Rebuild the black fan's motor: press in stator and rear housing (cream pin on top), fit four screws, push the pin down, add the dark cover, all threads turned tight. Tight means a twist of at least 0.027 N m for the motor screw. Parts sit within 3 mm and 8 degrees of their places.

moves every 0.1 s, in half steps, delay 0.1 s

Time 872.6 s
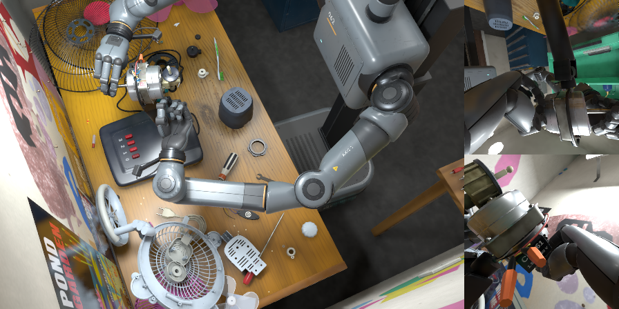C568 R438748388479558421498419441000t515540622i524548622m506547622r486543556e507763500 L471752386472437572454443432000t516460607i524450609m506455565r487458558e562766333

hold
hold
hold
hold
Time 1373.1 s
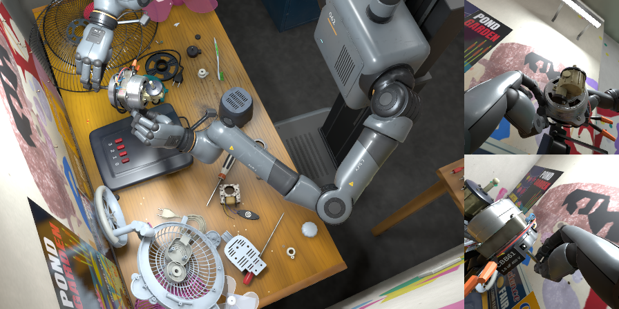C568 R428746393478586454480450416002t517537623i524556625m506555624r486543556e504738496 L452755378417489554532571563000t518465607i524448609m506456564r487458557e578781328

L497498505502502501500t501496498i500503498m500499500r500499500
L498500503524504498500t500501500i500499500m500500501r500501500
L500504504551504496500t500502500r500501500
L500506504563504496500t500503500i500497500
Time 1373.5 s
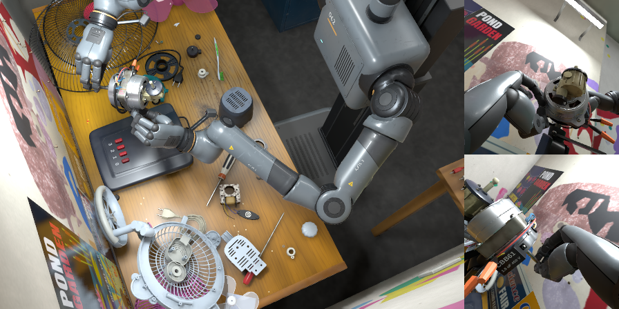C568 R428746392478586454480450416002t517538623i524556625m506556624r486543556e504738496 L452755378418483554534562571000t518465607i524448609m506456564r487458557e577785331

L500506504561506500500i500497500e489536538
L500504504539504501500t500506501i501493500m500501502r500500502
Lt500506501i501493500m500501505r500501505
Lt500506501m500500506r500502506
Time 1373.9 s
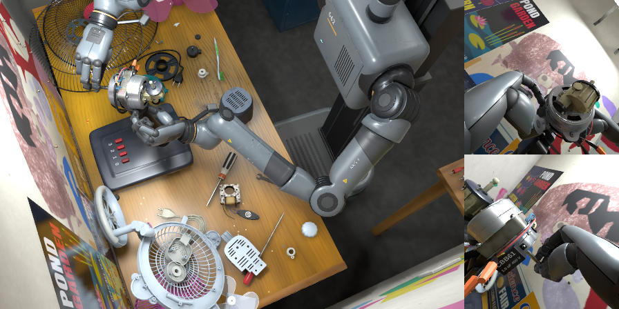C568 R428746392478586453480449416002t517538623i524557625m506556624r486543556e504738495 L452755378419466547536533587004t518469607i525442608m506457566r487458558e576790337

Lt499500501i500496501m500500506r500501506
L500498500501498498500t500498500i500502500m500499506r500500505
L502498501507494492500t500495500i500505500
L501498503510488487500t500499500
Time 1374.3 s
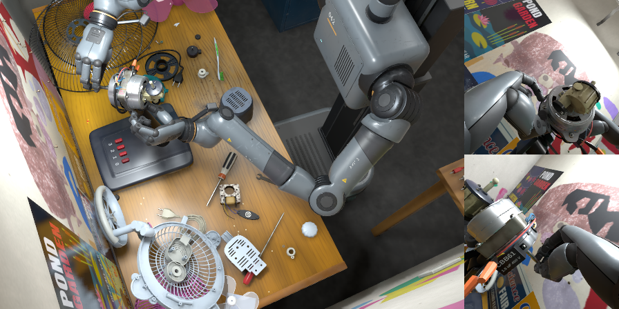C568 R428746392478586453480450416002t517538623i524557625m506556624r486543556e504738495 L452755378418466546536532588007t517471608i525440609m506456574r487460566e576790337

L499498502507490488500i500501500
Rt502516494 L498498503502494492500t501496498i500503497m500500499r500500499
L498498503499496495500m500500497r500500498
L496498502498496496500t501495499i500504498
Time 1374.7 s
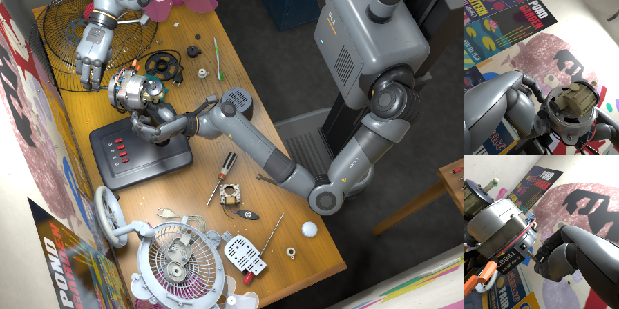C568 R428746392478586454480450416002t516538623i524556625m506556624r486543556e504738495 L452755378413471539532525591005t517470607i525441609m506456574r487460566e575789337

Lm500500497r500500498
L497498501496500500500i500505498r500500498
L497498501479502504500t501494499i500506498m500500498r500500498
L497496498463504508500
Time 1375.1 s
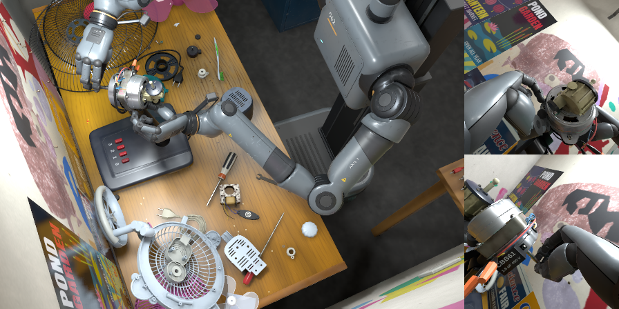C568 R428746393478586454480450416002t516538623i524557625m506556624r486543556e504738495 L452755379412473539532528591003t517469607i525444607m506456571r487459563e575788336

L496494495455506508500t501494498i500504498m500500498r500499498
L496494495453506509500t501493498i500505498
L496494495450506509500t500491497i500506497m500500498r500499498
L496492495453506509500
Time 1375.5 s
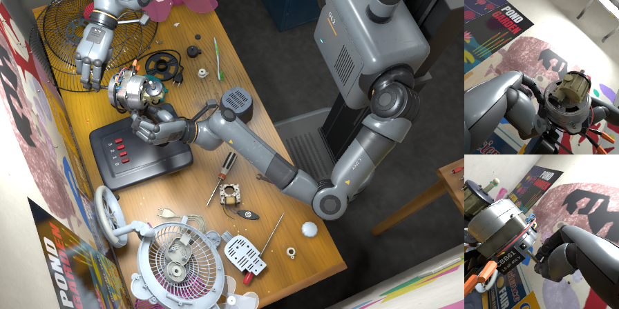C568 R428746393478586454480450416002t516538623i524557625m506556624r486543556e504738496 L452755378415482550532558575003t519469608i525444607m506456569r487459561e577784331

L497494498471502506500t500489495m500500498r500500499
Li500506497r500500499
L497496501497500501500
Lt501495499i500504499
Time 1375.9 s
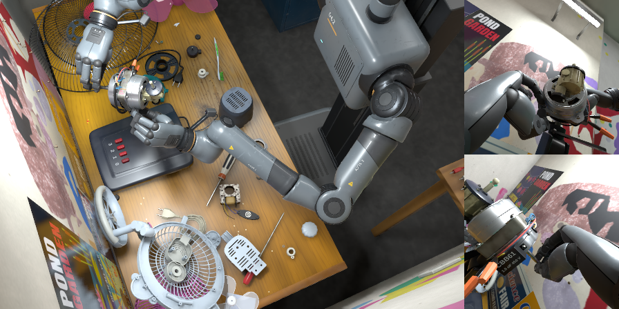C568 R428746392478586454480450416002t516538623i524556625m506556624r486543556e504738495 L452755378417489554532571563000t518465606i525447606m506456567r487458560e577781329

Lt501494498i500505498
Lt501495499i500504499
Lt500498499i500501499
L499498502503500499500t500501500i500499500
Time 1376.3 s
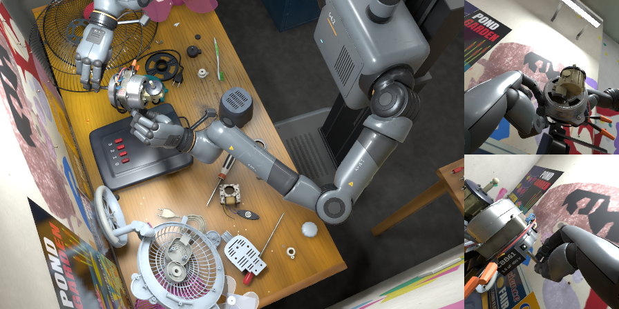C568 R428746392478586454480450416002t516538623i524556625m506556624r486543556e504738495 L452755378417489554532571563000t518465606i525447607m506456567r487458559e578781329

L499500502526504499500t500502500i500498500e495510511
L501504503552506499500t500503500i500497500
L502506504565506497500
L502506504562504498500
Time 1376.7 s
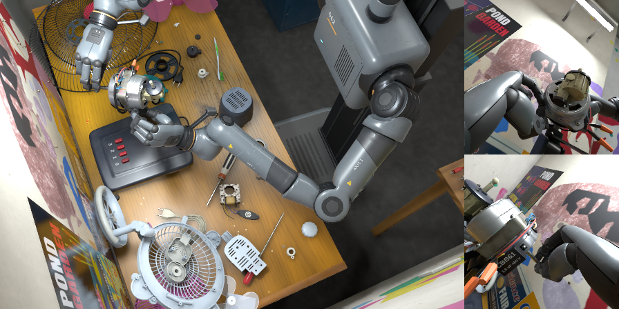C568 R428746392478586453480450416002t516538623i524557625m506556624r486543556e504738495 L452755378418476552535553578000t518467606i525445607m506456567r487458559e577787334

L501504503538502500500
hold
hold
L500498500506492490500t500497502i500500502m500501508r500501507
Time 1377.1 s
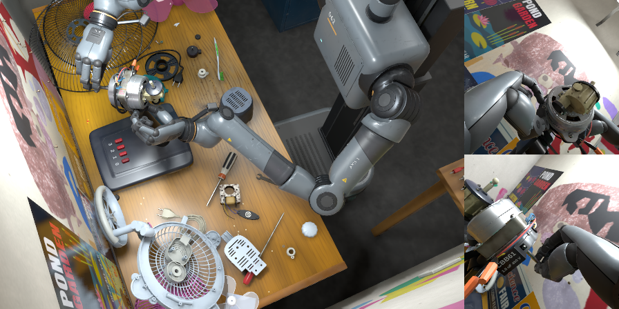C568 R428746392478586453480450416002t516538623i524557625m506556624r486543556e504738495 L452755378419466547536533587001t518468606i525444607m506456567r487458559e576790337

L501498503510484483500t500495502i500502502
Rt504516495 L500496504507486485500i500503502r500501506
L495496504501492491500t500496501i500504501m500499502
Lt500497501i500500499
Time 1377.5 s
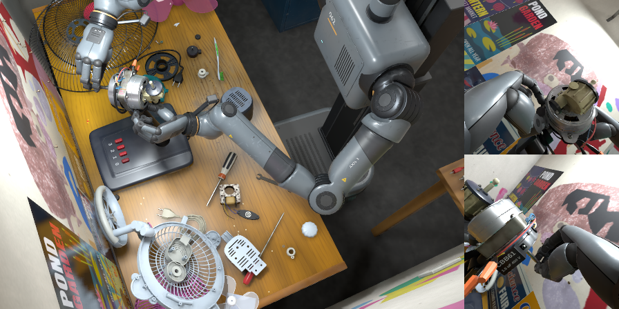C568 R428746393478586454480450416002t516537623i524557625m506555624r486543556e504738496 L452755378412472538531526591000t517464607i525445610m506457574r487460567e575790338

Li500500499
Lt500500501
L496498500496500500500t501497498i499507496m500500499r500500499
L494496499479502504500t502491495i499513492m500500497r500500497
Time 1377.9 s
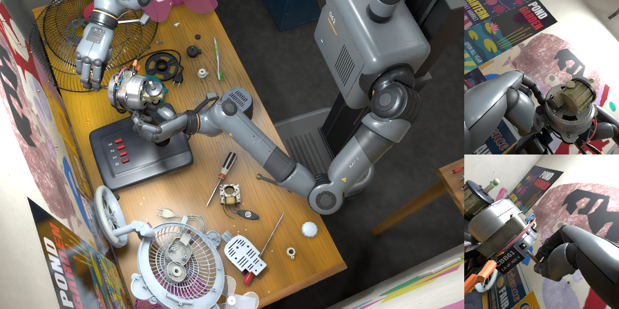C568 R428746393478586454480450416002t517537623i524556625m506555624r486543556e504738496 L452755378411473538531526592000t517462607i525445609m506456575r487460567e575789337

L495496497463506508500t503486492i499517489
L495494497454508510500i499516490m500500497r500500497e505470468
L496494500453506509500t504485492m500500497r500500497
L496494500451506508500m500500497r500500497
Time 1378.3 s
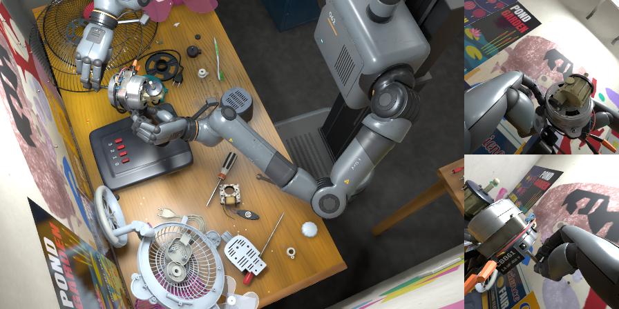C568 R428746393478586454480450416002t517537623i524556625m506555624r486543556e504738496 L452755378414479547532551580000t516463607i525446609m506456571r487460563e577784332

L496494500454506507500m500500497r500500497
L495496501471504506500
Lm500500497r500499497
hold
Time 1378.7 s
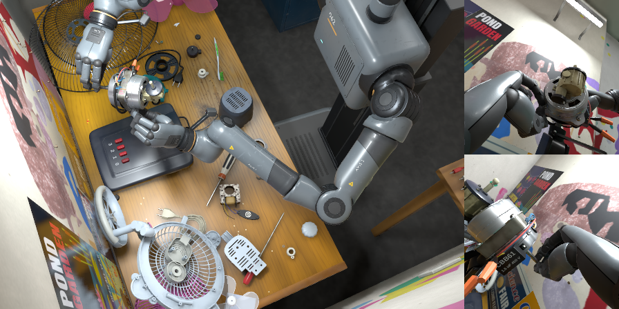C568 R428746393478586454480450416002t517537623i524556625m506555624r486543556e504738496 L452755378417488554532570564000t517463607i524447609m506456568r487460560e578781329

Lm500500497r500499498
L495498504497500501500t502488494i499511493
Lt501496498i500504498m500500501r500500501
L497498505502502501500t500501500i500499500
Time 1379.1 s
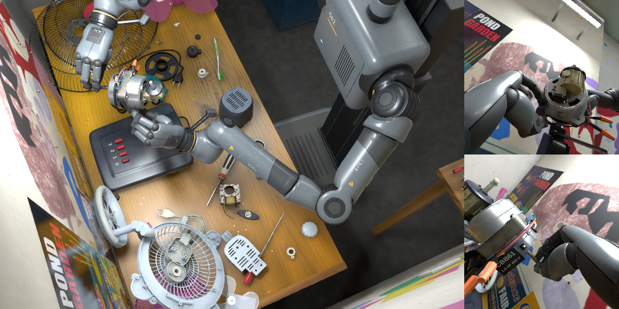C568 R428746393478586454480450416002t517537623i524556625m506555624r486543556e504738496 L452755378417489554532571563000t517464607i524447609m506456565r487459558e578781329

L498500503524504498500t500502500
L500502504551504496500t500502500i500497500
L500504504563506496500t500503500i500496500
L501506505561506500500t500506501i500493500m500500502r500501501e489534538
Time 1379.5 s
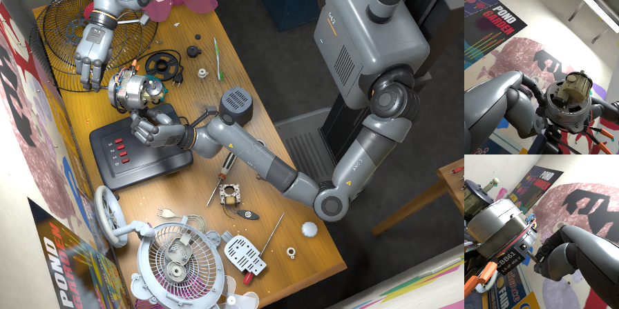C568 R428746393478586453480450416002t517538623i524557625m506555624r486543556e504738495 L452755378418474551535548581000t517465606i525444609m506456566r487459559e577787333

L501504503539502501500t500506501m500500505r500501504
L499500502514500499500t500506502m500500506r500501506
L500500500t500500501m500500505r500500505
R501500498 L501500498m500500503r500500504
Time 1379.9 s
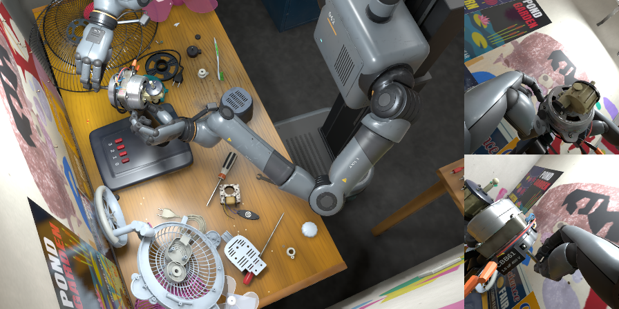C568 R428746393478586453480449416002t517538623i524557625m506556624r486543556e504738496 L452755378418466547536533587007t517471608i525439609m506456572r487460564e576789337

Lt501497500m500500502
Lt501497499
L500498500502496497500t501499499i500505500m500500501
L500498500509490489500
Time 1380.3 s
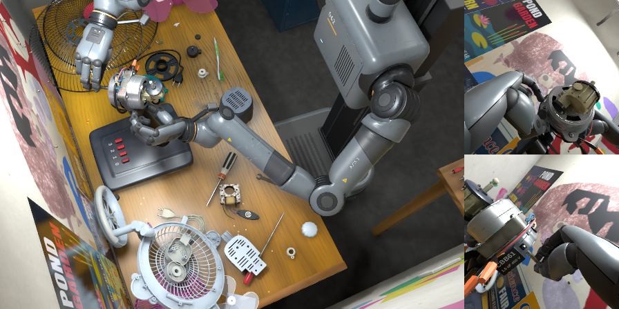C568 R428746393478586454480450416002t517538623i524557625m506556624r486543556e504738495 L452755378418466546536532588005t517470608i525440609m506456574r487460566e576789337

L499498502510488487500i500505500
R500500500 L499498506503492490500t501493497i500504497m500500499r500500499
L497498505500496493500t502486495i499509494m500500497r500500497
L497498505499496495500i499510493
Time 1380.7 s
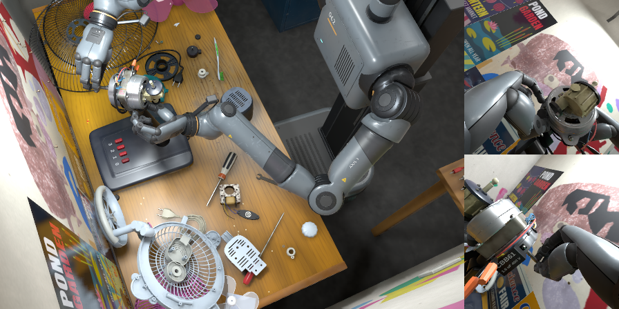C568 R428746392478586454480450416002t517538623i524556625m506556624r486543556e504738495 L452755378412471539532526591000t518466606i525444607m506456573r487460565e575789337

R502500501t502516493 Li499508496m500500497r500500497
Lt501492498i500504499m500500497r500500497
Lm500500497r500500497
Lt501491497i499506498m500500497r500500497
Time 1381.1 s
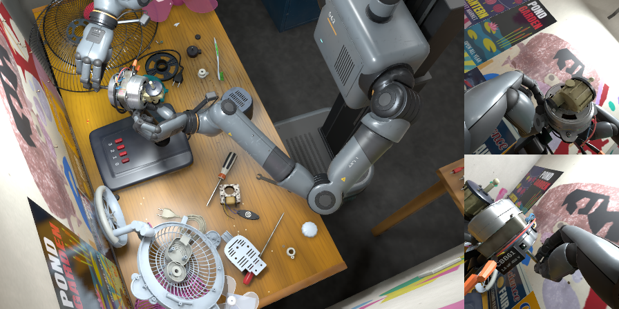C568 R428746393478586454480450416002t516537623i524556625m506555624r486543556e504738496 L452755379412472538531526591000t518462605i524450605m506456569r487460561e574789337

L498498496490500501500t501490496i499507497m500500497r500499498
L496496495471504506500t502489495i500508496m500500497r500499498
L496494495455506508500t500502502i500498503m500500507r500500507
L496494495453506509500t501495499i500502500m500500507r500501506
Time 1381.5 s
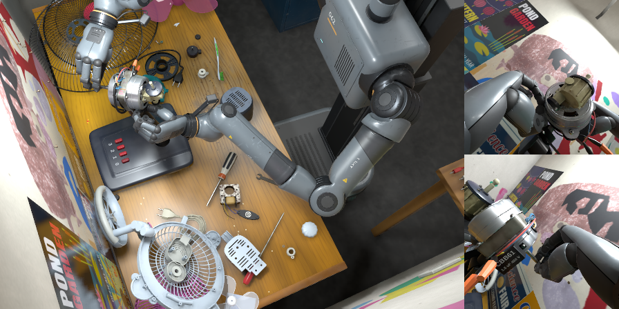C568 R428746393478586454480450416002t516537623i524556625m506555624r486543556e504738496 L452755379413477544532543584000t517462606i524451606m506456568r487459561e576787334

L495494497453506509500t502489495i500507496m500500502r500500502
L494494499451506508500t502484492i499510493m500500497r500500497
L495494497461506507500
Lt503484492i499511493m500500497r500500497
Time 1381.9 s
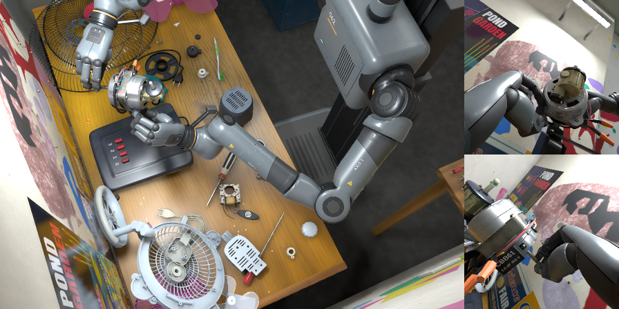C568 R428746393478586454480450416002t516537623i524556625m506555624r486543556e504738496 L452755378417488554532569564000t516461606i524451606m506456570r487460562e578782329

Lm500500497r500500497
Lm500500497
Lt504484492i499511492m500500497r500499498
Lt504486493i499509493m500500499
L496494502497500501500t503494497i500501498m500500503r500500503
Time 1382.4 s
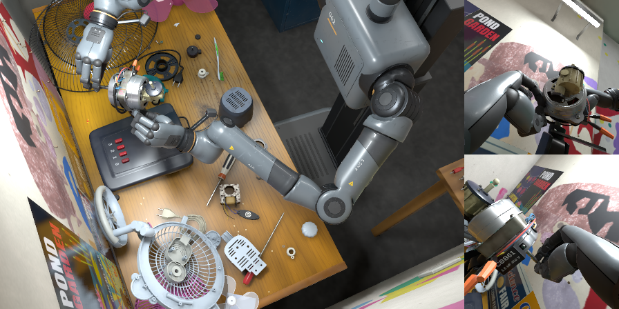C568 R428746393478586454480450416002t516537623i524556625m506555624r486543556e504738496 L452755378417489555532571563000t516461606i524451607m506456566r487459558e578781329

L497496501512502500500t502504500i501491501m500500506r500501506
L497498501539504498500t501507501i501488502m500500506r500500507
L499502502560504497500t501507502i501489503m500500506r500500505e490532532
L501506505567506498500t501506502
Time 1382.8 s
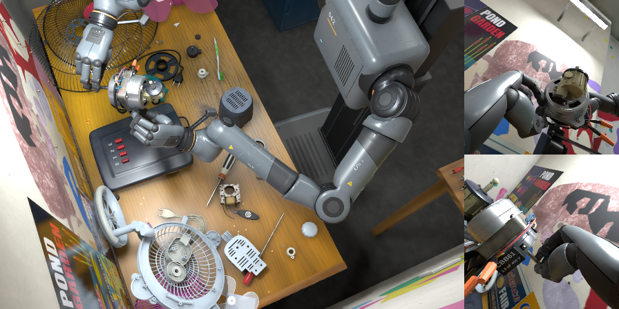C568 R428746392478586454480450416002t516537623i524556625m506555624r486543556e504738495 L452755378418480553534558574000t517466606i525442608m506456572r487459565e577785332

L501506505552504499500i500499501
L500504504526502499500
Rt503516495i499488495
hold
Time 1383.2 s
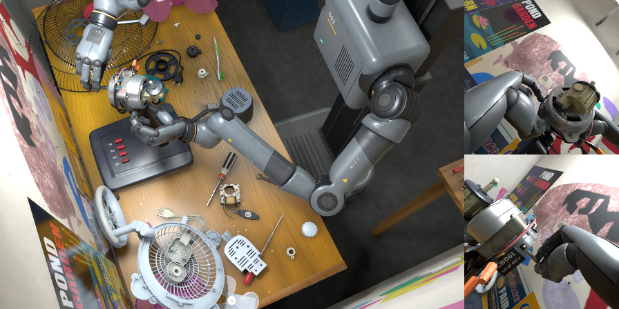C568 R428746392478586453480449416002t516537623i524556625m506555624r486543556e504738495 L452755378419466547536533587006t518470608i525439609m506456575r487460566e576790337

hold
hold
Lt499500501
L499500502
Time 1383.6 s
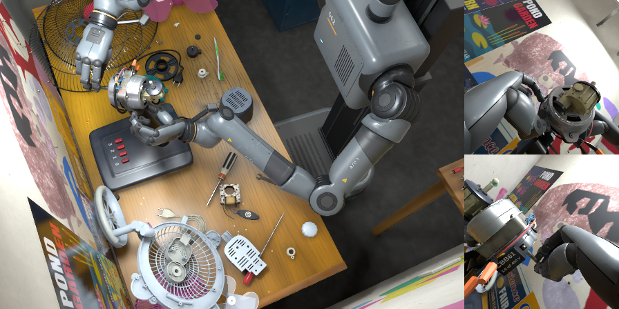C568 R428746392478586453480450416002t516537623i524556625m506555624r486543556e504738495 L452755378419466547536533587006t518470608i525439609m506456575r487460566e576790337

Lt499499501
hold
hold
L496498502505494491500t500500499i500506500
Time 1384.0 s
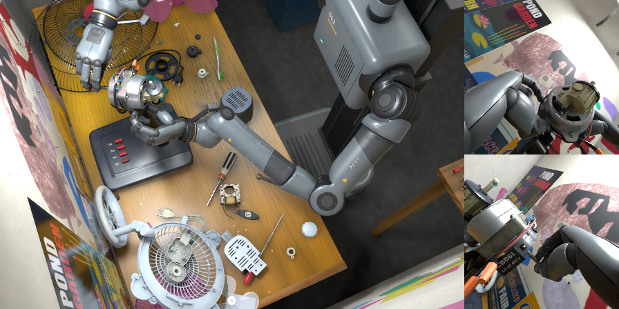C568 R428746392478586454480450416002t516537623i524556625m506555624r486543556e504738495 L452755378419466547536533587005t517469608i525439609m506456575r487460566e576790337

L496498502511488486500
L497498505507488488500t500499499i500501499
L496498507502494492500t502492497i500504496m500500499r500500499
L496498507499496495500t502486495i499510493m500500497r500500497
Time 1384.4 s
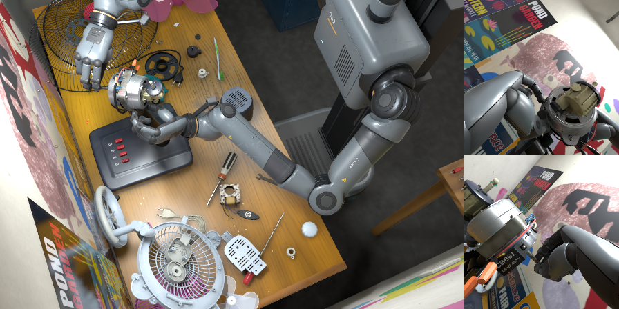C568 R428746392478586454480450416002t516537623i524556625m506555624r486543556e504738495 L452755378413470539532526591005t517470607i525441610m506456575r487460566e575790338

L495498504498496496500t503484494i499515491
L495498504499498497500m500500497r500500497
Lm500500497r500500497
Lt501490496i499507497m500500497r500500497
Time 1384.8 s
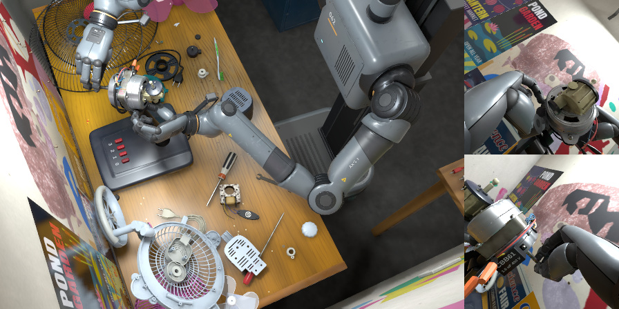C568 R428746393478586454480450416002t516537623i524556625m506555624r486543556e504738496 L452755379412473538531526591000t518462604i524450604m506456571r487460563e574789338

L497496498497500501500m500500497r500500497
L497496498482502503500t501490496m500500497r500500497
L495494497465504507500t502489495i500508496m500500497
L495494497458506507500t502488495i499509496m500500497r500499498
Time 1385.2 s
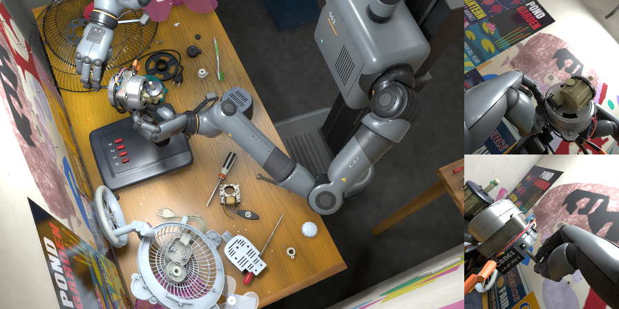C568 R428746393478586454480450416002t516537623i524556625m506555624r486543556e504738496 L452755379412475541532534589000t518461605i524450605m506456567r487460559e575788335

L495492497458506507500t500503503i500498504m500500508r500500508
L495492497455506508500t500500501i500498502
L494492499458506507500t501494498i500503499m500500505r500500504
L493496500474504505500t502487494i499508495m500500497r500500497e497478486
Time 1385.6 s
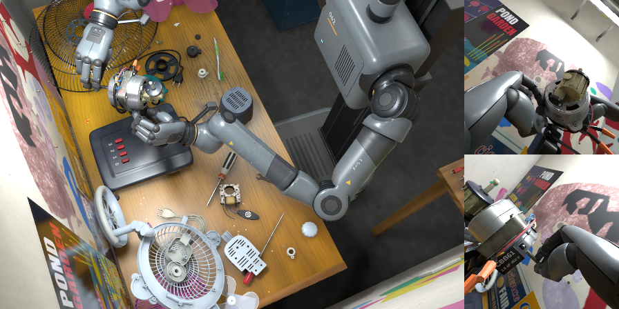C568 R428746393478586454480450416002t516537623i524556625m506555624r486543556e504738496 L452755378416484552532562572000t517463606i524450606m506457574r487460565e577783330

L495496501t502485493i499510494m500500497r500500497
Lm500500497r500500497
Lm500500497r500500497
Rt504517494
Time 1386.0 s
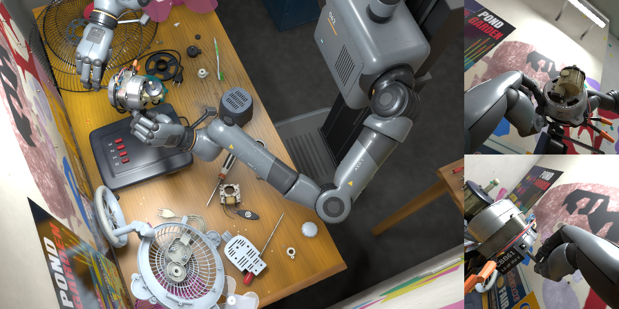C568 R428746393478586454480450416002t516537623i524556625m506555624r486543556e504738496 L452755378417487554532568566000t516462606i524451606m506457570r487460561e577782329

Lt503491496i500504497m500501500r500500501
L495496501503500499500t502500500i501495501m500500504r500500504
L496498502524502498500t501506501i501489502m500499506r500500506
L499500502548504499500t501507501i501488503m500499505r500500505
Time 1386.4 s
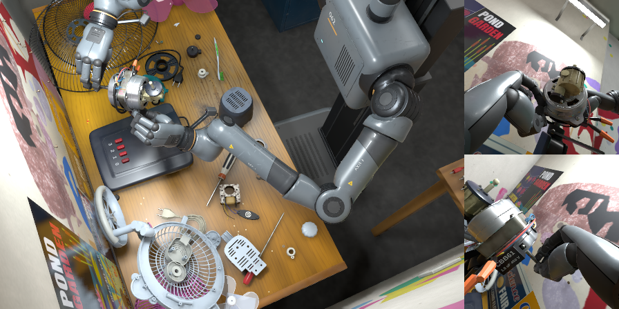C568 R428746393478586454480450416002t517537623i524556625m506555624r486543556e504738496 L452755378417486553533566568000t516462606i524449606m506457571r487460563e577783330

L500502504557506499500t501507502i501490503
L500504504554506500500t500506502i500496501
L500504504535504500500i500500501
Lt500505503i500501500
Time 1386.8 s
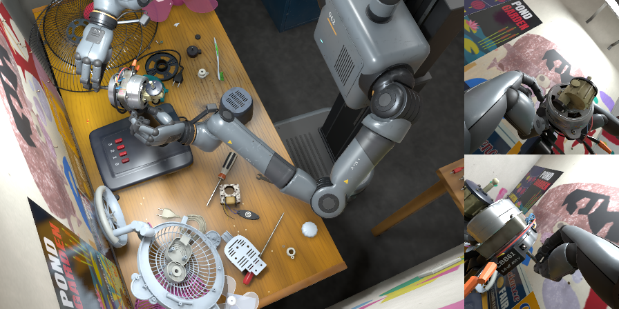C568 R428746392478586454480450416002t517537623i524556625m506555624r486543556e504738495 L452755378418467548536536586004t518467606i525438609m506456574r487460567e576790337

L499500502504500500500
Lt500502502
L499498502503498499500t500501501i500503500
L498498503510492492500t500499500i500505500
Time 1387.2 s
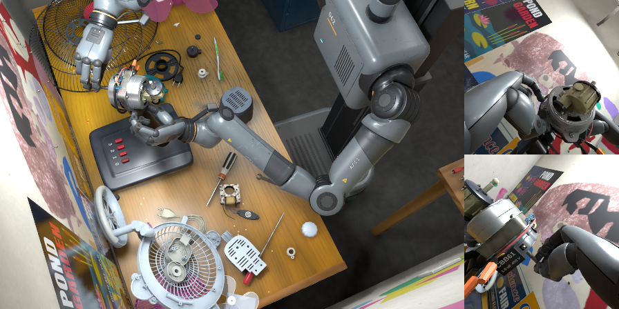C568 R428746392478586454480450416002t517537623i524556625m506555624r486543556e504738495 L452755378418466547536533587006t518470608i525439609m506456574r487460567e576790337

L497498505516488486500i500505500
L497498505512490488500i500501500
L497498505504494493500t501493498i500506496m500500499r500500499
L497498505500496493500t501488495i499511493m500500497r500500497
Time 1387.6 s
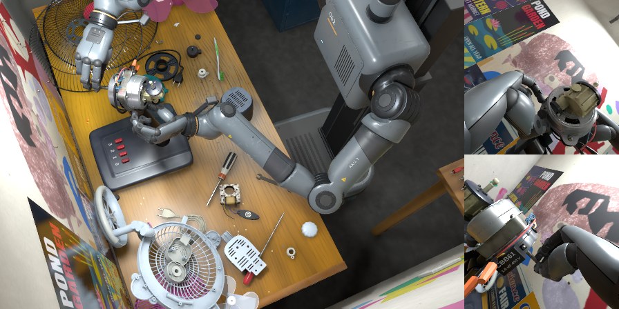C568 R428746392478586454480450416002t517537623i524556625m506555624r486543556e504738495 L452755378413469538532523592005t517470607i525441610m506456574r487460567e575791339

L495496504499496495500t502484493i499515490
Lm500500497r500500497
Li499514492m500500497r500500497
Lm500500497r500500497
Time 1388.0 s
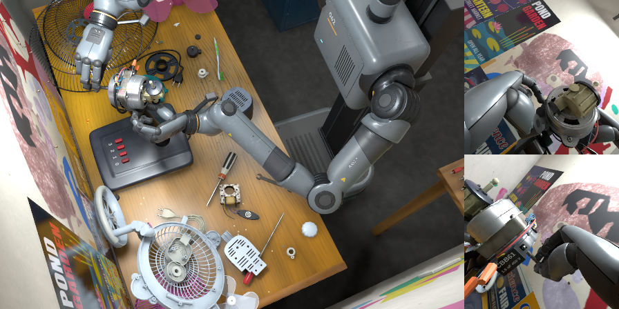C568 R428746392478586454480450416002t517537623i524556625m506555624r486543556e504738495 L452755378411472536530523593000t517466606i525442609m506456571r487460563e575790339

Lm500500497r500500497
hold
Lt502488495m500500497r500499497
L496498507497500501500
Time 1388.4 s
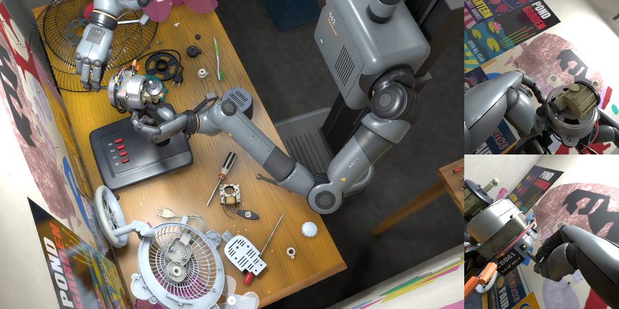C568 R428746392478586454480450416002t517537623i524556625m506555624r486543556e504738495 L452755378411471536530523593000t517466606i525442609m506456567r487460560e575790339

L495498504485502502500m500500497r500499498
L495496504470504503500
L495496504464506506500e502474473
L495494497464504506500t502489496i499508497m500499499r500499499
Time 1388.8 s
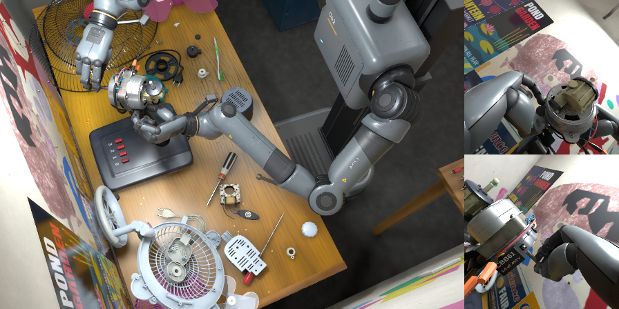C568 R428746393478586454480450416002t517537623i524556625m506555624r486543556e504738496 L452755379412475542532536588000t517462605i524450605m506456564r487458557e575787335

L497494498466504505500
L497494498471504506500i499508496
R499502497 Lt502487495i499509495
L496496500495500501500t502487494
